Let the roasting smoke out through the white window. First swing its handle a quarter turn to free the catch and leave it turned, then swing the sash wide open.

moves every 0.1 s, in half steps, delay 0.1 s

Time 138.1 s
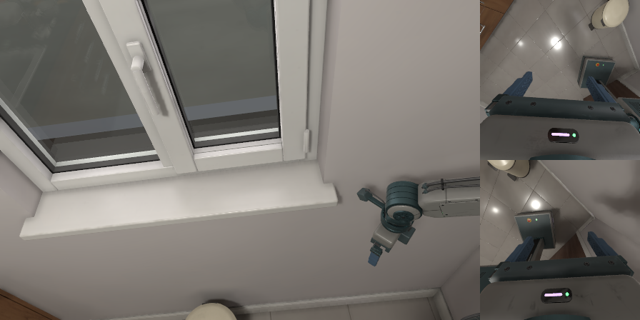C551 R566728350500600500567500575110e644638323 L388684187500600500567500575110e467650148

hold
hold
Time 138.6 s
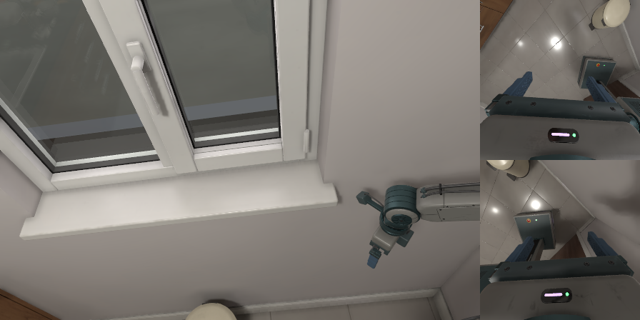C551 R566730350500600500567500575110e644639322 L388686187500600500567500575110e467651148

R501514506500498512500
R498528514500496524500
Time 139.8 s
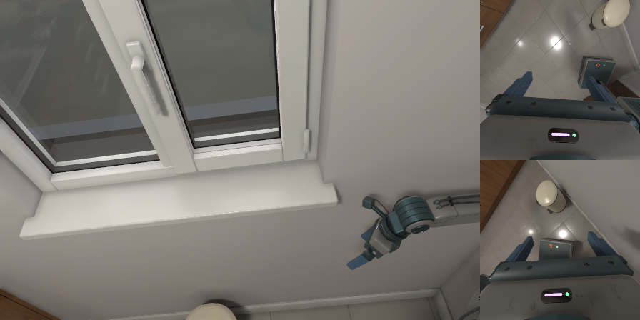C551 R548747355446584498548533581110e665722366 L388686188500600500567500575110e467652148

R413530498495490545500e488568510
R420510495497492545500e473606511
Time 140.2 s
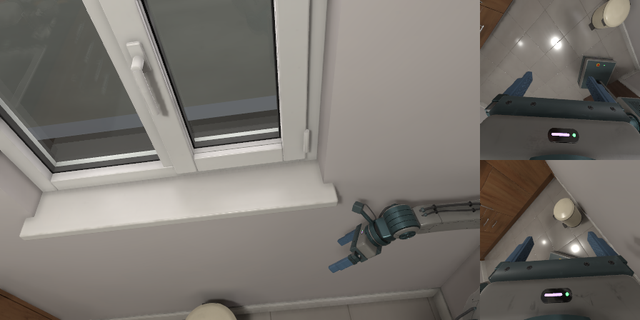C551 R534750354427568493534544583110e660739368 L388686187500600500567500575110e467651148

R423446488505498544500
R416426484508500545500
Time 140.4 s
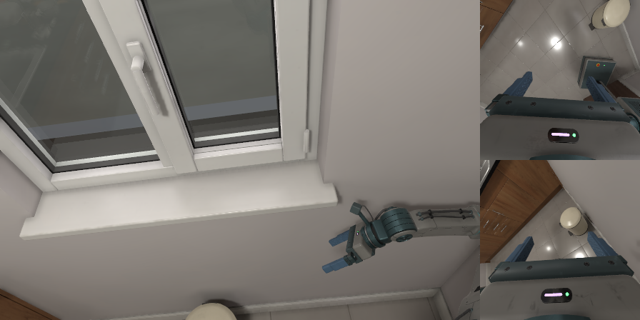C551 R529747354420559493528547584110e652756369 L388686188500600500567500575110e467651148

R411408478512502547500
R411394476514504546500
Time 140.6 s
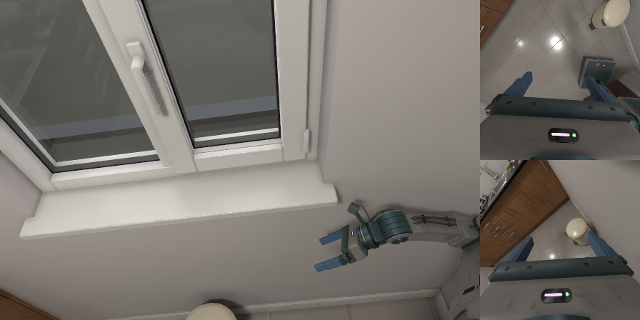C551 R521740352413548495522548585110e636772370 L388686188500600500567500575110e467651148

R415382476517506544500
R424374480519508541500
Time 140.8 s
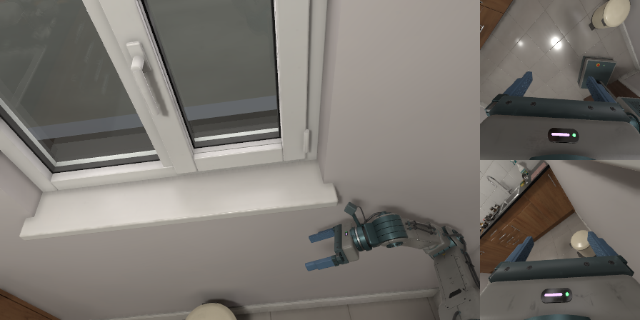C551 R514731351407537498517547587110e616783369 L388686188500600500567500575110e467652148

R435366485520512537500
R444362493520514533500
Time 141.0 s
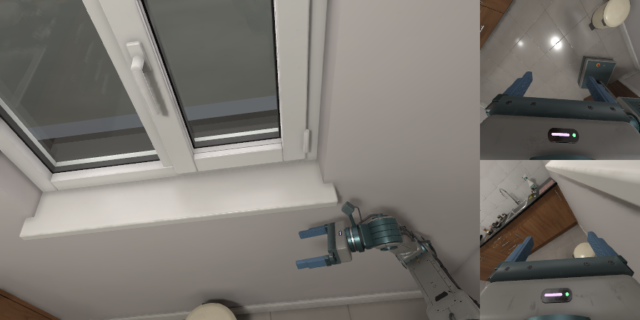C551 R508720349404527502514543589110e594787368 L388686187500600500567500575110e467652148

R451360500521518531500
R453360510521520529500
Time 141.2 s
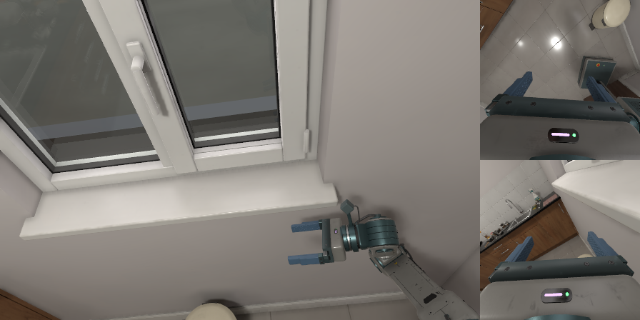C551 R503709349402518508514539591110e575785366 L388686187500600500567500575110e467652148

R453362520520522525500
R452364530520524523500
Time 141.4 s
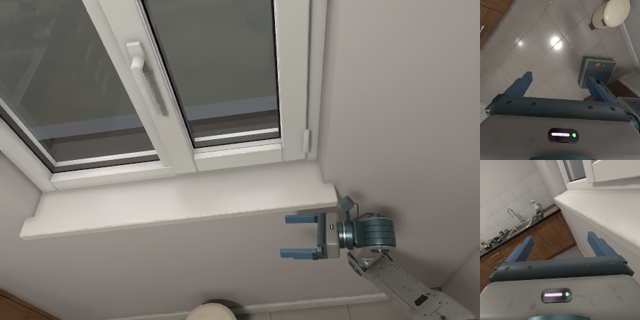C551 R499698350402510515517535592110e558780362 L388686187500600500567500575110e467652148

R452368538519526519500
R450370543519530517500
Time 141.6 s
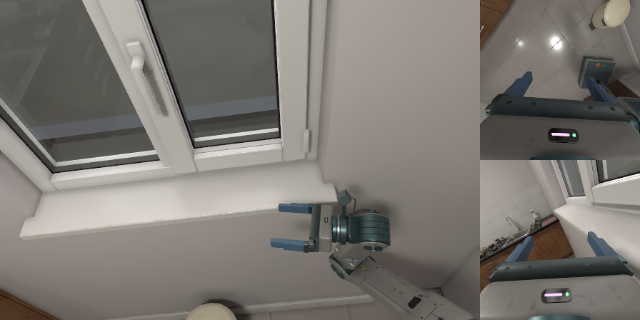C551 R495687353402503522521531593110e545773358 L388686187500600500567500575110e467652148

R447372545519530515500
R445374546519532515500
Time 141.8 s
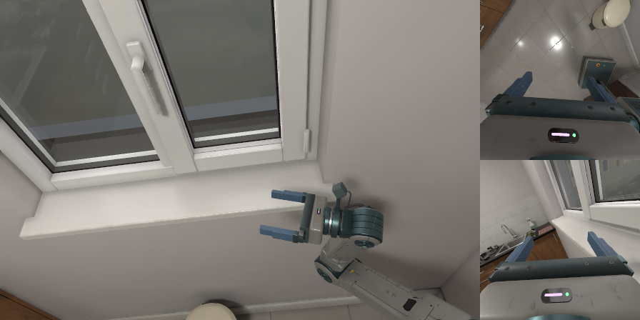C551 R490676357405498530528527592110e534766353 L388686187500600500567500575110e467652148

R442376544518534513500
R440378544518536511500
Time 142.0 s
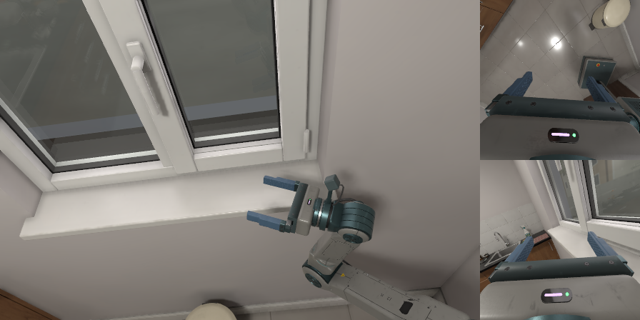C551 R485666361408492538535523591110e525759348 L388686187500600500567500575110e467652148

R438378543518536509500
R438378541519538507500
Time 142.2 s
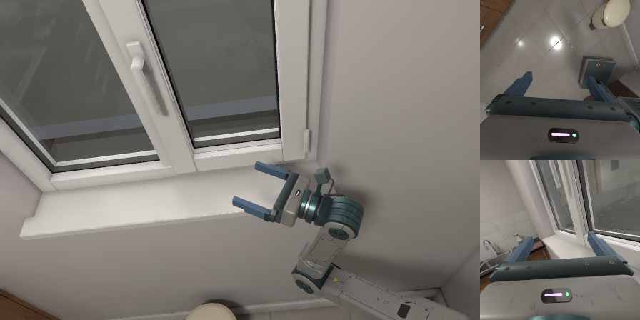C551 R480656364412488546543520588110e518752342 L388686187500600500567500575110e467652148

R435380537519538507500
R435380535521540505500
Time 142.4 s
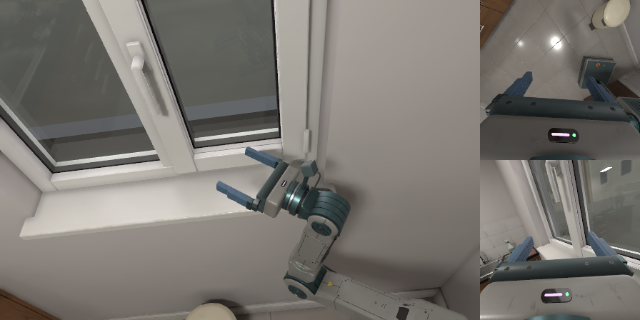C551 R474646367417484554552516584110e513744337 L388686187500600500567500575110e467651148

R433382534521542505500
R432382532523542504500
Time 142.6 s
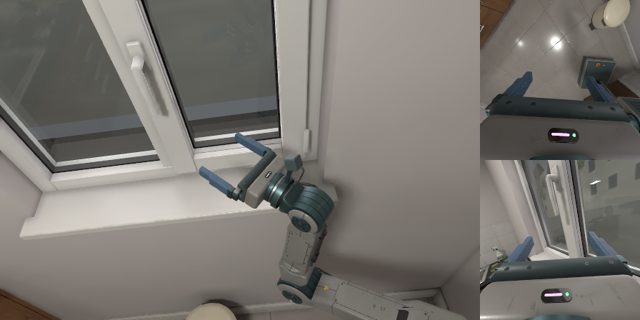C551 R468636370424480562561512578110e509737332 L388686187500600500567500575110e467651148

R430384528523542504500
R433390525523540502500
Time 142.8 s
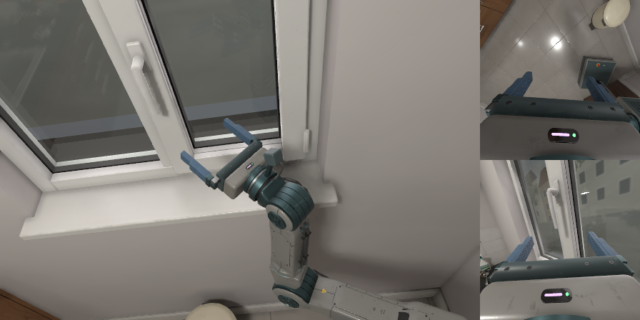C551 R462627372432476569570508571110e506730328 L388686187500600500567500575110e467651148

R440402520523536502500
R454420514518528501500
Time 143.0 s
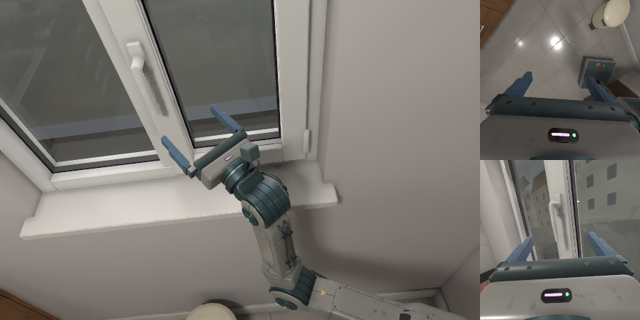C551 R456618373440471575577504564110e505722325 L388686187500600500567500575110e467651148

R469444511514520502500
R481464509510512500500
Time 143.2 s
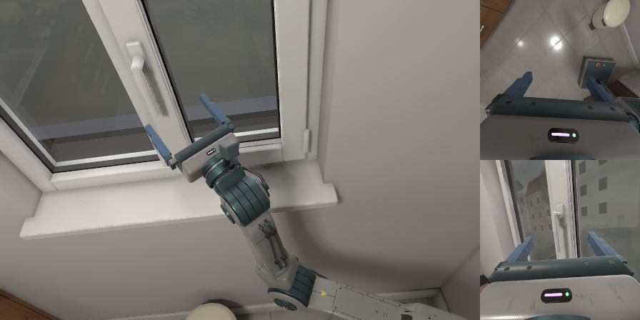C551 R453613374445468577581501558110e505717324 L388686187500600500567500575110e467651148

hold
hold
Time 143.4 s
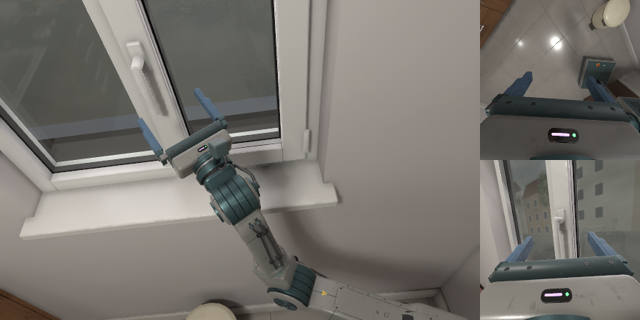C551 R452611374447466578583500556110e505716324 L388686187500600500567500575110e467651148

hold
R504498501
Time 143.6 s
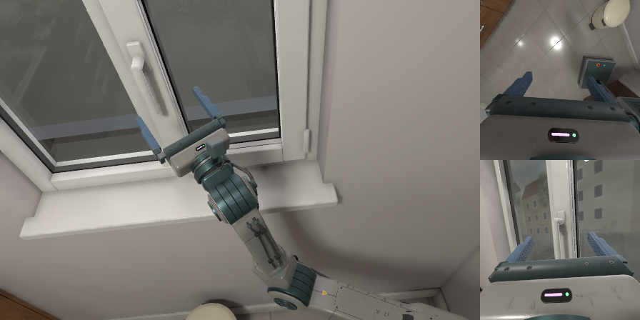C551 R451611375447466578583500556110e505716324 L388686187500600500567500575110e467651148

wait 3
R506496501
R509496503
hold
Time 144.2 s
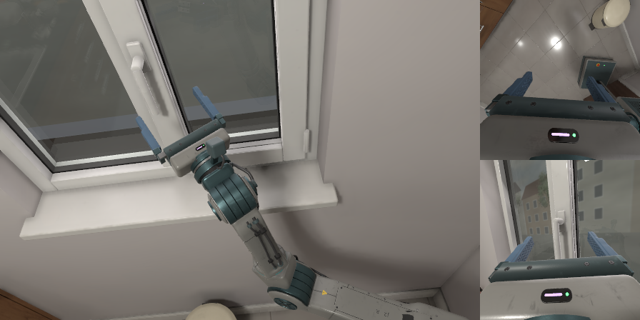C551 R452611375447466578583500556110e505716324 L388686187500600500567500575110e467651148

hold
hold
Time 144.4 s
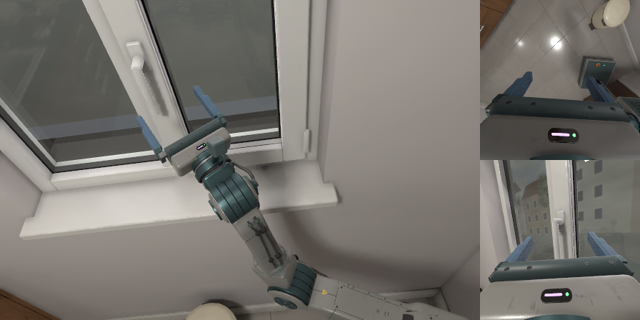C551 R452611375447466578583500556110e505716324 L388686187500600500567500575110e467651148

hold
R488508524500514500500
R469518548500528502484
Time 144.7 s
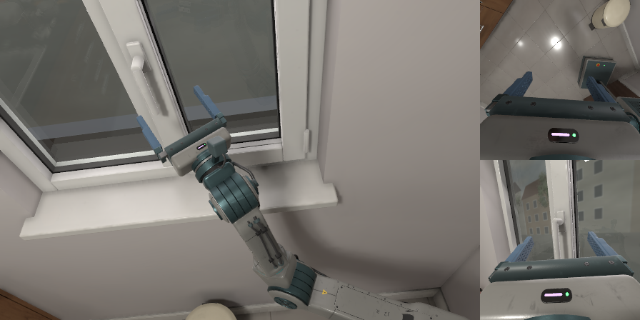C551 R452611376448466578583500555110e505716324 L388686187500600500567500575110e467651148

R451530571498542500500
R444534576500546500464
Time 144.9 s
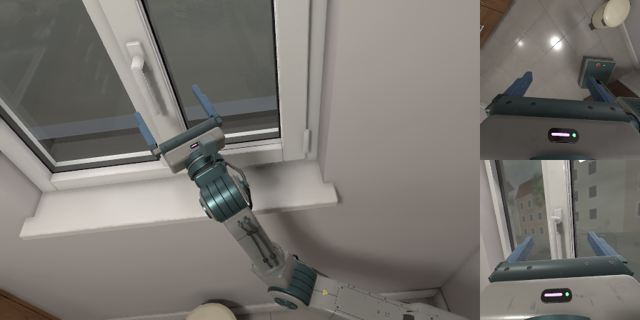C551 R448613381457466584589500546110e505715324 L388686187500600500567500575110e467651148

R447532574500546500500
R454530566502542500460
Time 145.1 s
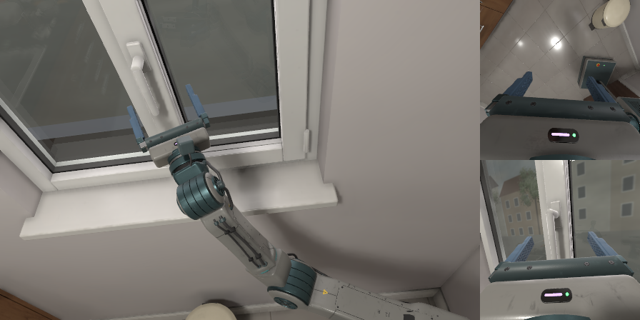C551 R442616388469466589594500533110e505711324 L387686187500600500567500575110e467651148

R466522552500534502460
R478516538500524502460
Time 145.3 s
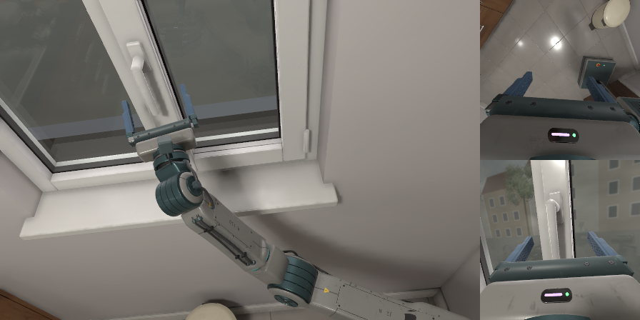C551 R439619393479466592597500522110e506706324 L388686187500600500567500575110e467651148

R488508522500514500500
R496504513500508500460
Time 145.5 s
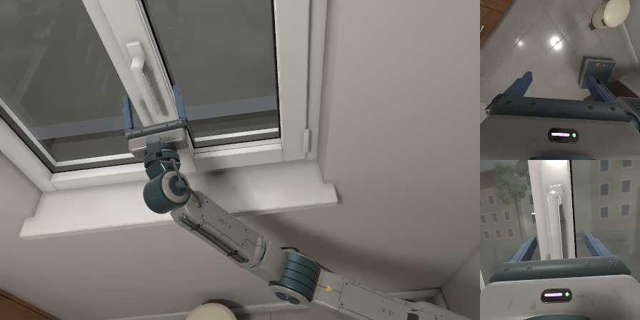C551 R437620395484466593599500517073e507702323 L388686187500600500567500575110e467651148

R501500506500502500460
R505500503500500500460
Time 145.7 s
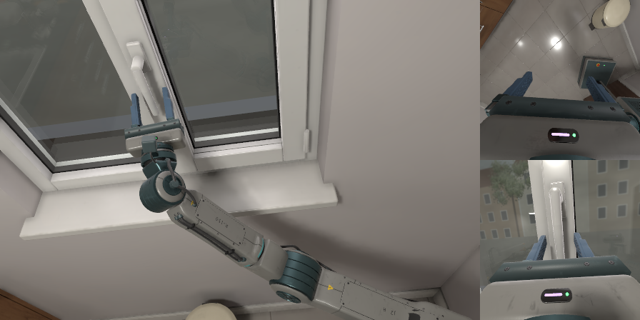C551 R437620396485466593599500516034e507701323 L388686187500600500567500575110e467651148

R504498501500500500466
hold
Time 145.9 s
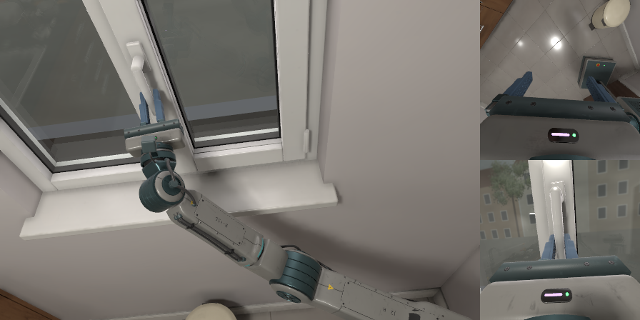C551 R436620396485465593599500516017e507701323 L388686187500600500567500575110e467651148

hold
hold
hold
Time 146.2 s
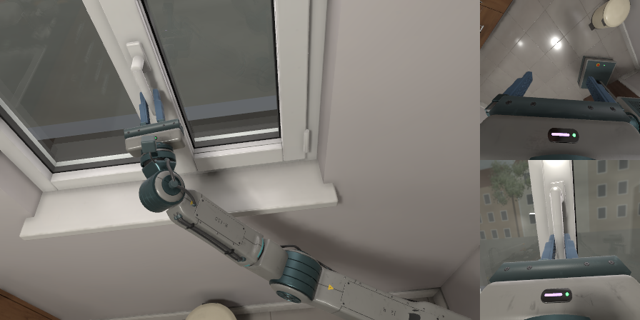C551 R436620396485465593599500516017e507701323 L388686187500600500567500575110e467651148

hold
R523498502500500486500
R537496504501500469500
R554492505503502455500
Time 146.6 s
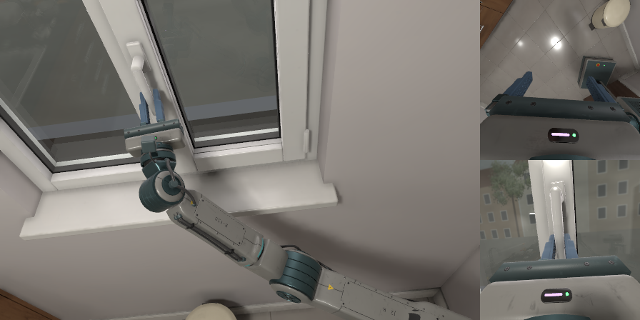C551 R436620395484466593599499517017e507703324 L387686187500600500567500575110e467651148

R568488507503502445500
R576482508505502442500 L516488501
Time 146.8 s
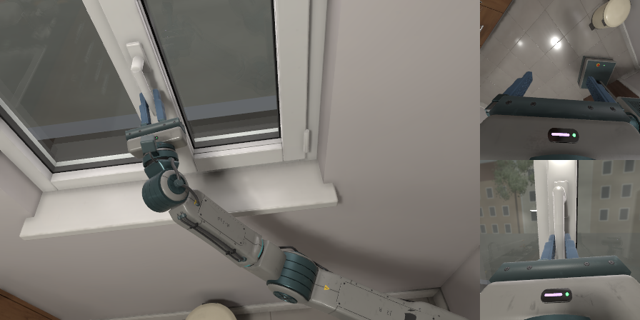C551 R437620395479468592598486517018e507707326 L386687187501600500566499575110e467651148

R581476509505504444500 L519488503
R576470508505504446500
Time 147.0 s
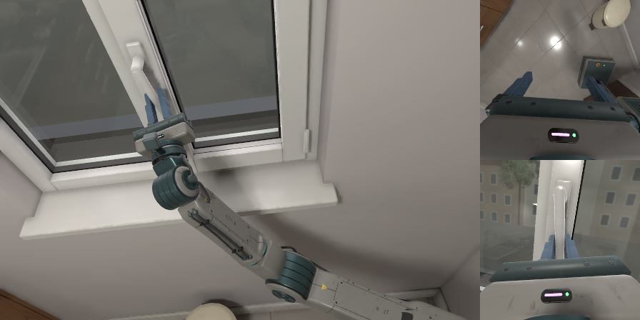C551 R441620396473471592594471518018e507709327 L386687187501600500567500575110e468651147

R572466508505504446500
R568460507505504446500
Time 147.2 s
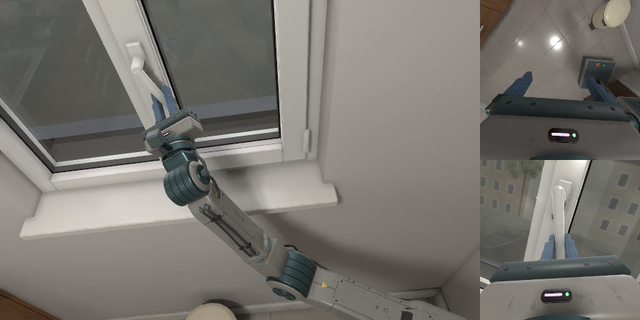C551 R444619396469474592589457518017e508709329 L386687187501600500567500575110e468651147

R566456507507504446500
R560452506507504446500 L514488500
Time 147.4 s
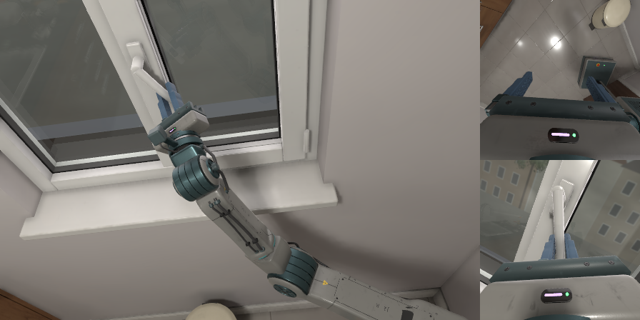C551 R447618396466479592581444517017e509707330 L386687187501600500567500575110e468651147

R558450505507502446500
R553446503507502446500 L514490498
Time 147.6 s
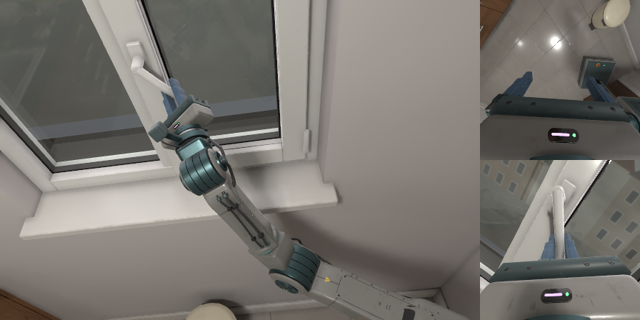C551 R449616396463484592572432517017e510704331 L386687188501600500567500575110e468651148

R551442504508502448500
R547440504510502448500
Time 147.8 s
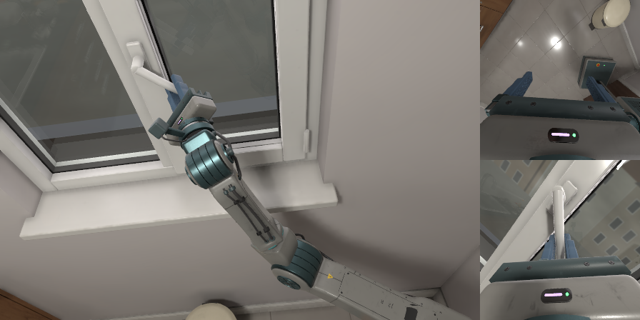C551 R451614397461489591560422517017e512699332 L387687187501600500567500575110e468651147

R541438503510502448500
R537436502510500448500
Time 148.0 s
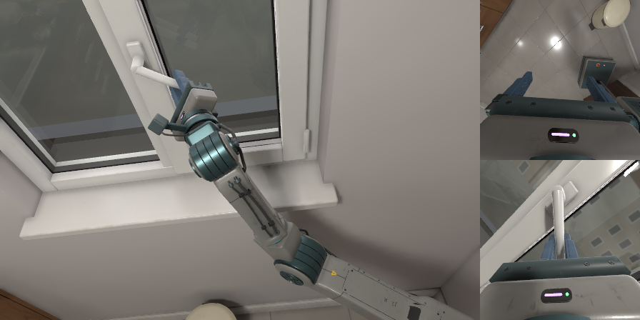C551 R453612397460494591548414516017e513694332 L387686187500600500567500575110e468651147

R531436503510500448500
R527436502510500448500
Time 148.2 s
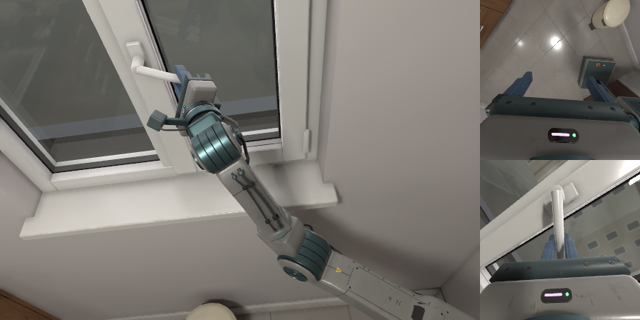C551 R455609397460500591535407515017e516688332 L387686187500600500567500575110e467651148

R521436503510500450500
R516426501509498454500
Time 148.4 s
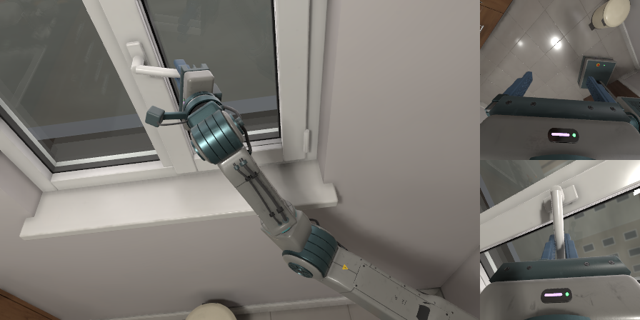C551 R456606397460505591520403514017e519680330 L388686187500600500567500575110e467652148

R512430500508498462500 L504498501
R510442500508498476500
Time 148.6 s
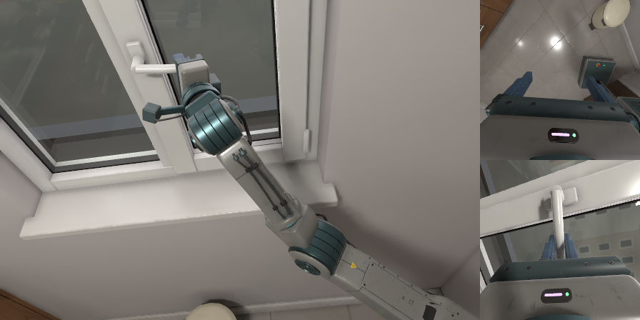C551 R456602397461511591504401514017e523670327 L388686187500600500567500575110e467652148

hold
R502486498500500500500
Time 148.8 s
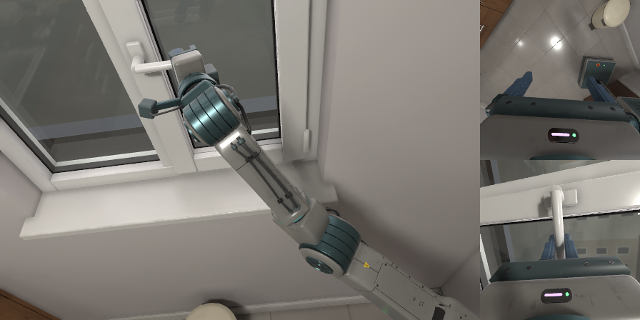C551 R456602397462514591498401515017e525668326 L388686188500600500567500575110e467652148

R501484496
L503498495
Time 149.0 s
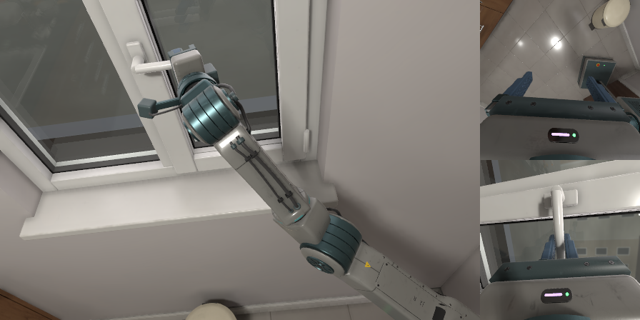C551 R456602397462515591498401515017e525667326 L388686188500600500567500575110e467651148

hold
hold
